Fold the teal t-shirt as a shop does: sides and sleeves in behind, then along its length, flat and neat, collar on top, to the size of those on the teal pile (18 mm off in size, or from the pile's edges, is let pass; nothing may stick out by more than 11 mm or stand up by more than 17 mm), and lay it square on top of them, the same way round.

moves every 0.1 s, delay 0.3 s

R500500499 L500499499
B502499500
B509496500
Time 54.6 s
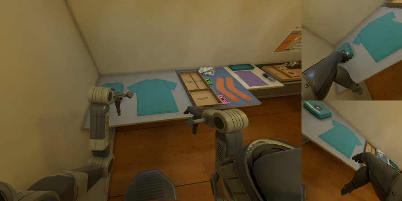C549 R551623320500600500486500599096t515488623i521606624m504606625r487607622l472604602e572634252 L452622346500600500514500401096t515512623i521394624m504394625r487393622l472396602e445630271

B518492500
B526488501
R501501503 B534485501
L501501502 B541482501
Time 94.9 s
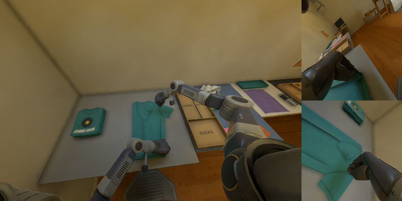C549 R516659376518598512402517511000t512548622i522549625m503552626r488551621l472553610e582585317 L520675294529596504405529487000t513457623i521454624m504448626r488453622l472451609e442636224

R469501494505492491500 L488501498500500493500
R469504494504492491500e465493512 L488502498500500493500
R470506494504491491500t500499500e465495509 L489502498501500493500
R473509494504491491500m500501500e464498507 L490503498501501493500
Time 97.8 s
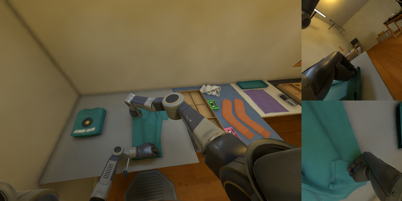C549 R478678371551570549433568472000t512546622i523550625m502551626r488551621l472553610e525588319 L507680293565575508425566490000t513457623i521454624m504448626r488453622l472451609e446635218

R511487500498508508500t500474502i500520501m500520501r501517500l499519500e525488511
R512487500498508508500t501482500i500518499m501513499r501510499l501515499e527489509
R514487499498508508500t502492500i499510498m502507498r500509499l502510499
R515487499498509509500r500507500
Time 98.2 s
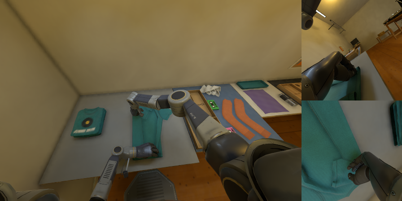C549 R481675371549575544425562476026t511526624i523565627m502568627r488565622l471567611e534585323 L507680293565575508425566490000t513457623i521454624m504448626r488453622l472451609e446634218

R517488500498510510500i499501499
R518489500498511510500r500502500
R519490500498511510500t501501500
R520491500498511511500
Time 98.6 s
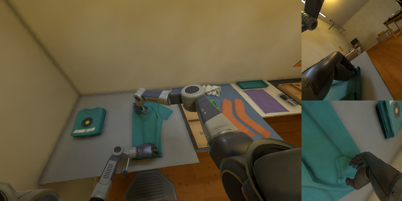C549 R487669370543583536415551485042t513518624i522575625m504575625r488575622l473577610e548582325 L507680293565575508425566490000t513457623i521454624m504448626r488453622l472451609e446634218

R522493499498511511500i499500500e536501494
R523495499498512511500t501501501e534502492
R523497500497512510500e532505489
R524499500497512510500e529508488
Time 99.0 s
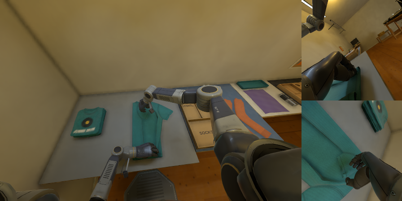C549 R495666370534590526407536499041t514519624i522575625m504575625r488575621l473577610e564582324 L507680293565575508425566490000t513457623i521454624m504448626r488453622l472451609e446634218

R525500501497513509500
R525501501497513508500
R526503500497513508500
R527504501497513508500
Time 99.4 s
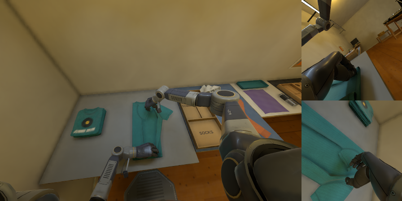C549 R505666371524596517404521517041t514519625i521575625m504575625r488575621l473577610e578585318 L507680293565575508425566490000t513457623i521454624m504448626r488453622l472451609e446635218

R527505501497513507500e520508484
R526506501497512507500e518507484
R526507500497511506500
R526507501498511506500
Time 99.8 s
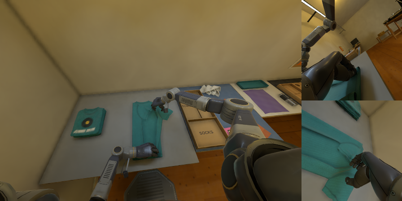C549 R517668371515599508407511535041t515519625i521575625m504575625r488575621l473577610e588589311 L507680293565575508425566490000t513457623i521454624m504448626r488453622l472451609e446635218

R524508501498510506500
R523508501498509506500
R521508500498509505500
R516507500498507504500
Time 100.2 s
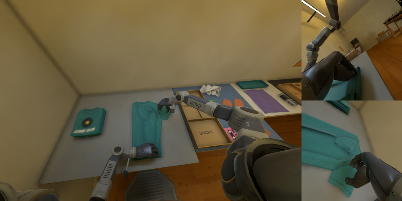C549 R528671372506600503413504550041t515519625i521575625m504575625r488575621l473577610e595594303 L507680293565575508425566490000t513457623i521454624m504448626r488453622l472451609e446635218

R508503500
R502500499500501500500
hold
hold
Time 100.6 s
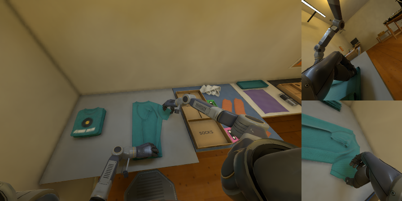C549 R535674372500600500418500558041t515519625i521575625m504575625r488575621l473577610e597599298 L507680293565575508425566490000t513457623i521454624m504448626r488453622l472451609e446635218

hold
hold
R498499499e500497503
hold
hold
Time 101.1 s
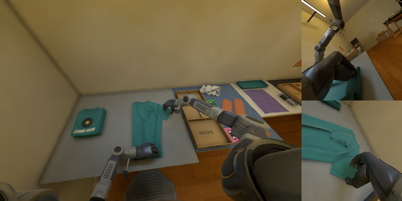C549 R535674372500600500419500558041t515519625i521575625m504575625r488575621l473577610e597598298 L507680293565575508425566490000t513457623i521454624m504448626r488453622l472451609e446635218

hold
R501505501501500501500
R503510503
R503513504501500501500
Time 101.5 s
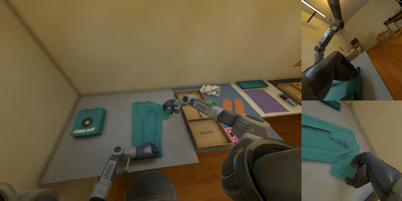C549 R534674372500600500419500558041t515519625i521575625m504575625r488575621l473577610e597597298 L507680293565575508425566490000t513457623i521454624m504448626r488453622l472451609e446635218

R502513503502500502500
R501512501
R501511499
R500509499
